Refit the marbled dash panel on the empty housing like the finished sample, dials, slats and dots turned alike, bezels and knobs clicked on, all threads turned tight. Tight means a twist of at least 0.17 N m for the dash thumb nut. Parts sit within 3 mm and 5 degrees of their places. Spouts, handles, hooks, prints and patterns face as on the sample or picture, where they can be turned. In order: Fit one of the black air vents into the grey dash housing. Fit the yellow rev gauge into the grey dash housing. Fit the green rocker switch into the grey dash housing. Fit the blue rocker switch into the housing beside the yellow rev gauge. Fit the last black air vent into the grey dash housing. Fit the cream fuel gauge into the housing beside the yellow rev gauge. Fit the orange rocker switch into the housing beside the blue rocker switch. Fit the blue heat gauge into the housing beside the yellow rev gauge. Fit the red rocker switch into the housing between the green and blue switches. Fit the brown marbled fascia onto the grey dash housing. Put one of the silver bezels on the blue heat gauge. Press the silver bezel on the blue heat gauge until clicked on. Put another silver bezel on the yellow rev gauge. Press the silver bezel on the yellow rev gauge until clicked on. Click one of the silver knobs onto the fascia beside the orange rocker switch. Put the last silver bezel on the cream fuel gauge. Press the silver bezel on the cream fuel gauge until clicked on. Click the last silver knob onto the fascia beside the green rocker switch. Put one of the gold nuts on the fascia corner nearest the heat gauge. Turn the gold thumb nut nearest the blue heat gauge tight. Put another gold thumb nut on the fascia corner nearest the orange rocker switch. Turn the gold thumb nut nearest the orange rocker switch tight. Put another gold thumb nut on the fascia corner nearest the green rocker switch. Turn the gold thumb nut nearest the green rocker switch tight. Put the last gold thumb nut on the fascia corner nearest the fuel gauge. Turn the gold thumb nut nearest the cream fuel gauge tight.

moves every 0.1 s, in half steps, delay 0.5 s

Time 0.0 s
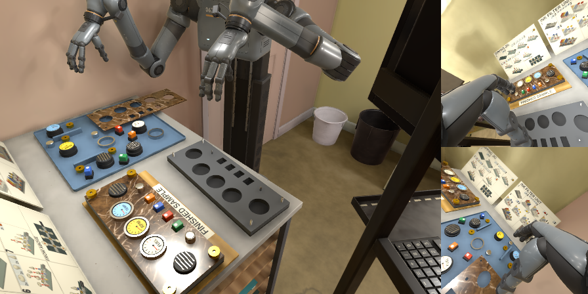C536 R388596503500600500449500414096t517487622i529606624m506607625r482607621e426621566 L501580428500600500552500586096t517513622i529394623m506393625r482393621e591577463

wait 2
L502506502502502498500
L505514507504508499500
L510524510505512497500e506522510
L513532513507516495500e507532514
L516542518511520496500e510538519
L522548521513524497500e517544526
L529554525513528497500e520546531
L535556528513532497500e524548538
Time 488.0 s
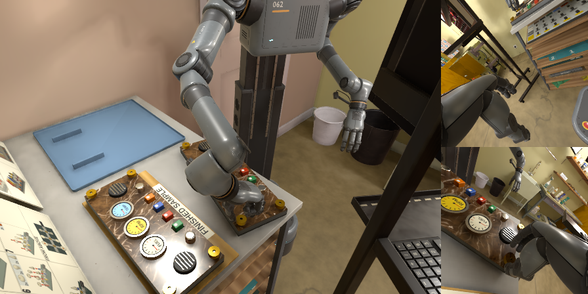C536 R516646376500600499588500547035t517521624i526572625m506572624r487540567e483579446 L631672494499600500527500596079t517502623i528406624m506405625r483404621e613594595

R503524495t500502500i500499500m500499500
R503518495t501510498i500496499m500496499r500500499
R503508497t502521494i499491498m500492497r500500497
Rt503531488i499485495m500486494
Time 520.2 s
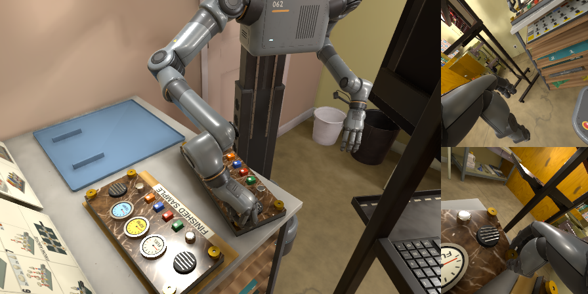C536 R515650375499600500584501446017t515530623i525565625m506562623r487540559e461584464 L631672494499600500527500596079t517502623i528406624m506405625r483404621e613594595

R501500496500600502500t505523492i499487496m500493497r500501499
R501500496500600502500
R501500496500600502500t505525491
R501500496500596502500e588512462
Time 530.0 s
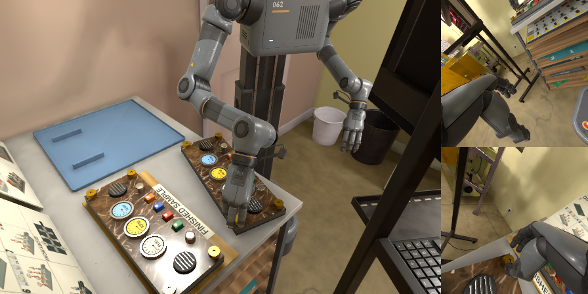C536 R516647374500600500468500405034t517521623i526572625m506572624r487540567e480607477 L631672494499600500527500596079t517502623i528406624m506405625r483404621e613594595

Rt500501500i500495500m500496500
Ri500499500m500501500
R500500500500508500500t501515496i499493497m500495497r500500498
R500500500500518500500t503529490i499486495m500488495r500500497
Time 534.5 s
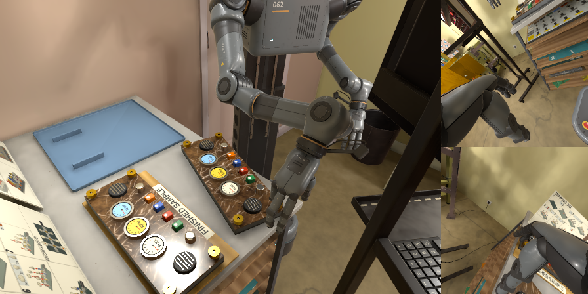C536 R542624360500600500430500429096t517487622i529607623m506606625r487540567e513596453 L632672494499600500527500596079t517502623i528406624m506405625r483404621e613594595

R480510526500494500500t500512501i499489501m500489500
R474512535500492500500t500510501i499492500m500495500
R468516544500490500500t500508502i500499500m500498500r500500499
R462520553500488500500t500494499i500499500m500498500r500501500
R456522560500486500500t499496498i500497500m500496500r500500501
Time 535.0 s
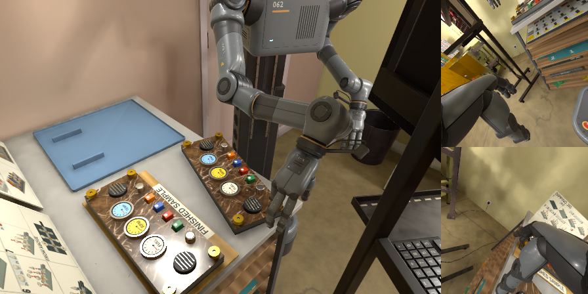C536 R542624361500600500430500428096t517488622i529606624m506605625r487540567e512596453 L632672494499600500527500596079t517502623i528406624m506405625r483404621e613594595

R453524565500486500500t500498499m500496500r500500501
R448526568500486500500t500502499
R447526570502484500500t500503500e433522573
R449526571502484500500t500503500e432514575
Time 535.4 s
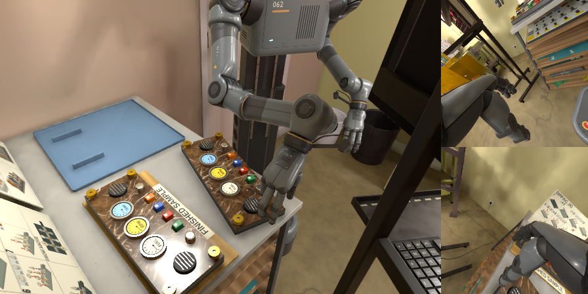C536 R537627368500600500435500424076t517502626i528594625m506596625r487540566e504602460 L631672494499600500527500596079t517502623i528406624m506405625r483404621e613594595

R450526569500484500500t500507501i500497500m500496500r500500499e438508578
R454526561500486500500t501520500i499490500m500489499r500500497e446504576
R461524555502488500500t500499500i500501500m500500499r500500499e455498566
R470524544502490500500t500495499m500504500r500500501
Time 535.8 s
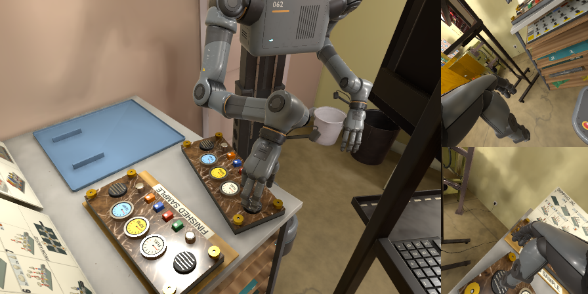C536 R527632382500600499443499418076t517499624i528591625m506592625r487540567e492610475 L631672494499600500527500596079t517502623i528406624m506405625r483404621e613594595

R476526534500494500500
R484526519500496500500
R492522508m500501500
R497514503
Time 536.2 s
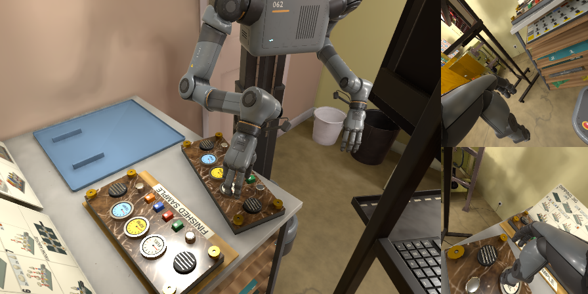C536 R516638397500600500453500412063t517507625i527587625m506587625r487540566e478612491 L631672494499600500527500596079t517502623i528406624m506405625r483404621e613594595

R500506502
hold
R500500500
hold
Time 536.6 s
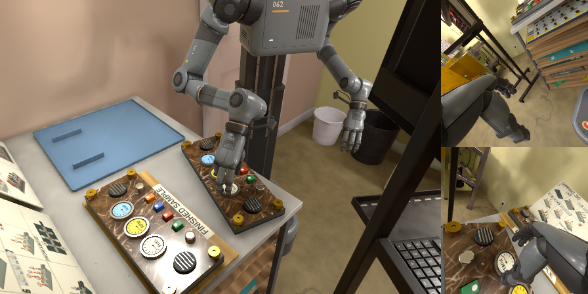C536 R511643404500600500458500409072t517503624i528591625m506590625r487540567e472611501 L631672494499600500527500596079t517502623i528406624m506405625r483404621e613594595

hold
R502508502t500505500i500497500m500495500
R503518505
R501524504i500497500m500495500
R500526502t500504500i500496500m500495500
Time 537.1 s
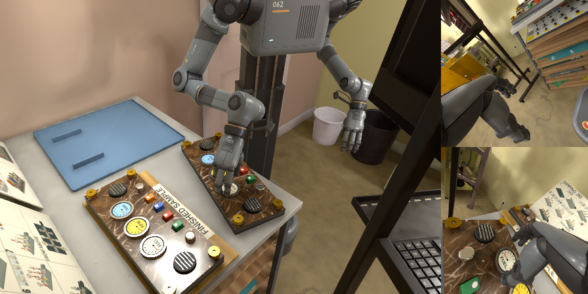C536 R511645405500600500458500409072t517503624i528591625m506591625r487540567e472611503 L631672494499600500527500596079t517502623i528406624m506405625r483404621e613594595

R500518500t500504500m500495500
Rt500504500i500497500m500495500
Rt500499500i500496500m500501500
Ri500496500m500501500
Ri500496500
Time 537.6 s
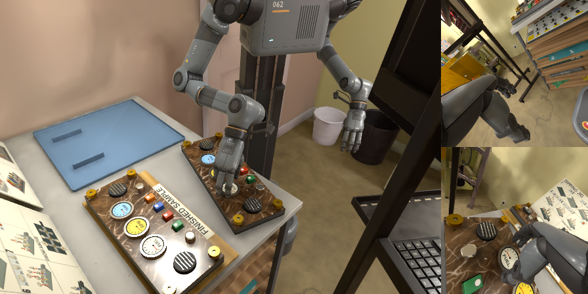C536 R511648405500600500458500409064t517507624i527589625m506586625r487540567e472611504 L631672494499600500527500596079t517502623i528406624m506405625r483404621e613594595

Ri500496500
Rt500503500i500499500m500498500
Rt500509500i500498500m500496500r500500498
Rt501514499i500495499m500494499r500500497
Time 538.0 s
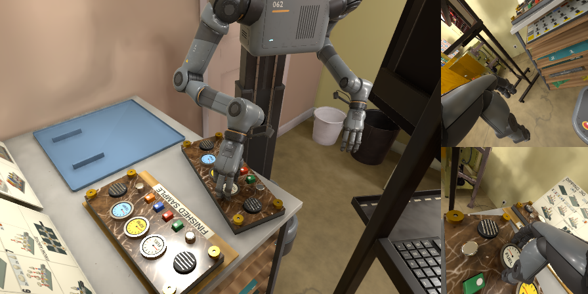C536 R511651405500600500458500409059t517508624i527584625m506584625r487540567e472612504 L631672494499600500527500596079t517502623i528406624m506405625r483404621e613594595

Rm500494499
Rt501514499i499492499m500492499r500500497
R500500500500506500500r500500497
R500500500500514500500r500500497
R500500500500518502500r500500497
R500500500500518500500
R500500500500512500500r500501497
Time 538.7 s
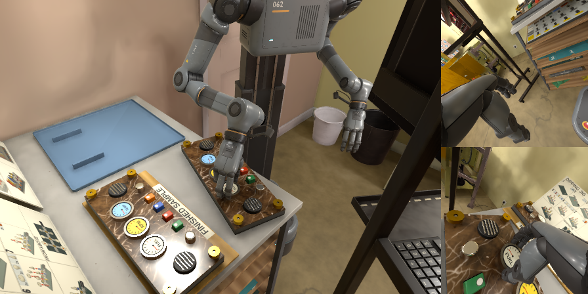C536 R511651405500600500458500409056t517510624i527582625m506583625r487540564e472612504 L631672494499600500527500596079t517502623i528406624m506405625r483404621e613594595

hold
hold
Rr500501498
hold
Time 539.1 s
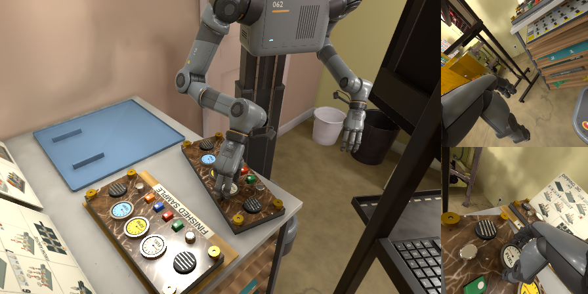C536 R511651405500600500451500413055t517510624i527581625m506582625r487540561e475613503 L631672494499600500527500596079t517502623i528406624m506405625r483404621e613594595

hold
Rt500507500i500496500m500496500
R500498500t501500500i500500501m500499500r500499501
Rt500499500i500501500m500501500
R500498500t500499500i500502500m500502500r500500501
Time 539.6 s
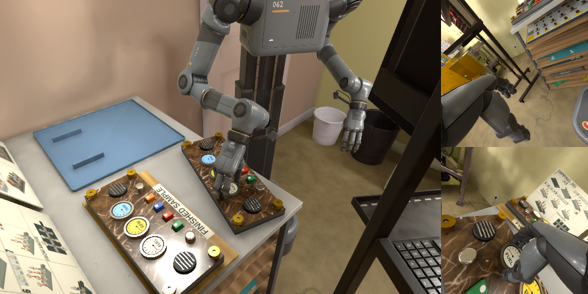C536 R511651405500600500446500416055t517510624i527581625m506582625r487542557e477614503 L631672494499600500527500596079t517502623i528406624m506405625r483404621e613594595

R500494500t500498500m500502500
R500490500t500498500i500503500m500503500
R500484500t500493500i501509500m500508500r500499503
R500476500t500488500i501514500m500513500r500499505e493496492
R500470500t500484499i502516500m500516500r500499505
R500466500t500486498i501514498m500515499r500499506
R500450500
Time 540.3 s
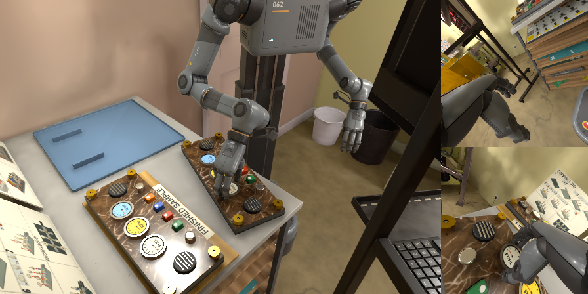C536 R511650405500600500446500416060t517508624i527584625m506584625r487542557e477614503 L631672494499600500527500596079t517502623i528406624m506405625r483404621e613594595

R497432497r500500503
R484420490500492500500
R464422480500480500500
R442444467500468500500e452472487
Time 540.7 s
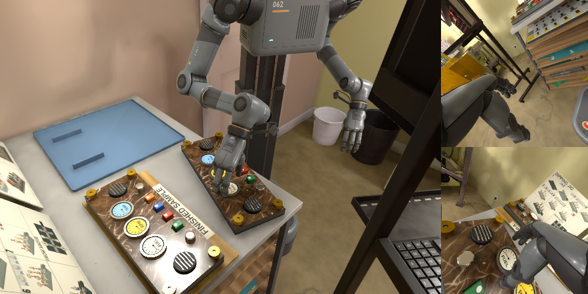C536 R511645405500600500446500416086t517495624i528598625m506597625r487541562e476613502 L631672494499600500527500596079t517502623i528406624m506405625r483404621e613594595

R425472459500462500500
R422492456500460500500
R425500459500460500500
R429500460500462500500
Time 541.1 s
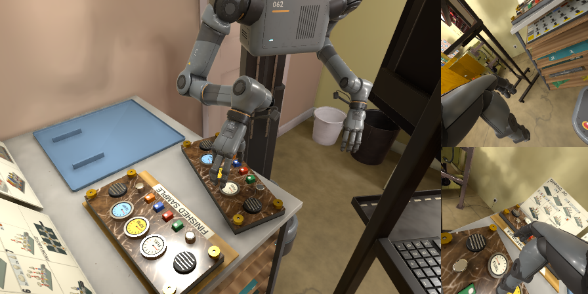C536 R509632404500600500448500414096t517487622i529606623m506607624r487540566e475612498 L632672494499600500527500596079t517502623i528406624m506405625r483404621e613594595

R433498462500464500500
R436500465498468500500
R440500466498470500500
R447500470500472500500
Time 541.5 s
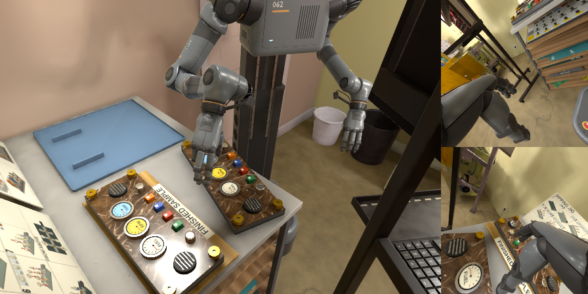C536 R495624396500600500473500404096t517487622i529606623m506607624r487540566e465606497 L631672494499600500527500596079t517502623i528406624m506405625r483404621e613594595

R455500474500476500500
R466500480500482500500
R472500486500486502500
R482498490498490502500
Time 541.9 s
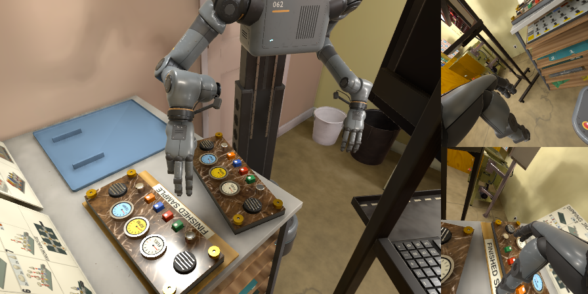C536 R480624388500600500499500400096t517487622i529606623m506607624r487540566e457600496 L632672494499600500527500596079t517502623i528406624m506405625r483404621e613594595

R489498493498494500500
R495500497
R496500499
hold
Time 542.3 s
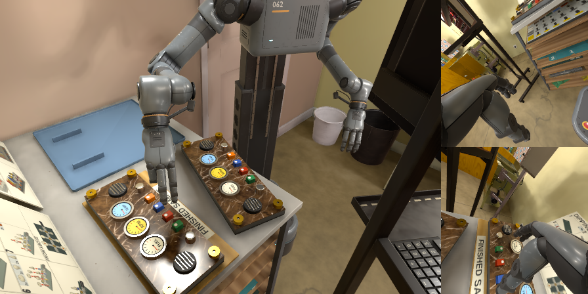C536 R470624382500600501518501402096t517487622i529606623m506607624r487540566e453595493 L631672494499600500527500596079t517502623i528406624m506405625r483404621e613594595

hold
hold
hold
hold
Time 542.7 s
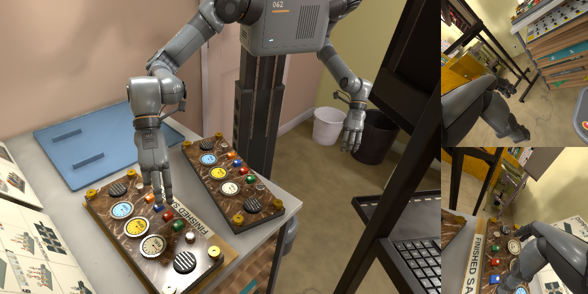C536 R467624381500600500523500403096t517487622i529606623m506607624r487540566e452593491 L631672494499600500527500596079t517502623i528406624m506405625r483404621e613594595

hold
hold
R500500500500498500500
hold
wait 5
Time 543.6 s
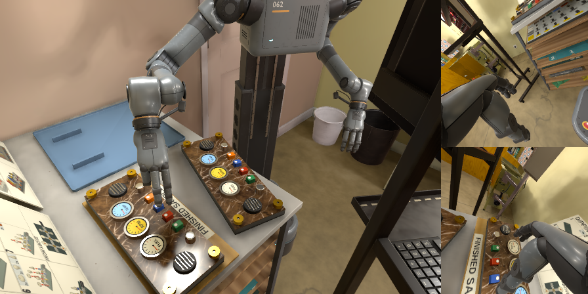C536 R467624381500600500523500403096t517487622i529606623m506607624r487540566e452593491 L631672494499600500527500596079t517502623i528406624m506405625r483404621e613594595

hold
hold
hold
hold
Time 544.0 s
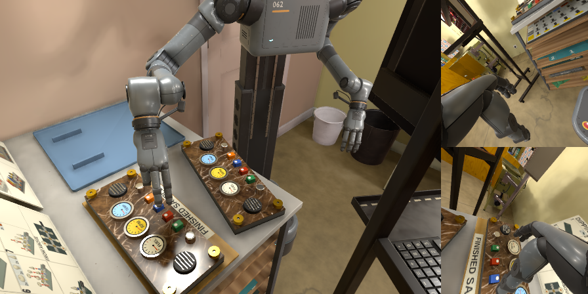C536 R467624381500600500523500403096t517487622i529606623m506607624r487540566e452593491 L631672494499600500527500596079t517502623i528406624m506405625r483404621e613594595

hold
hold
hold
hold
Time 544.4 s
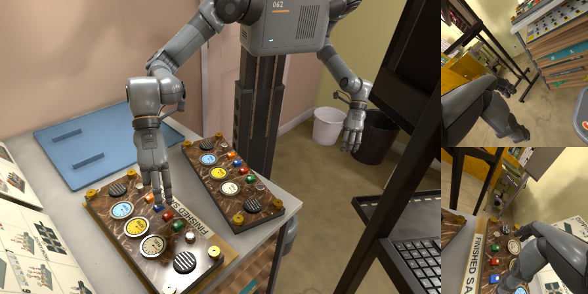C536 R467624381500600500523500403096t517487622i529606623m506607624r487540566e452593491 L631672494499600500527500596079t517502623i528406624m506405625r483404621e613594595

done
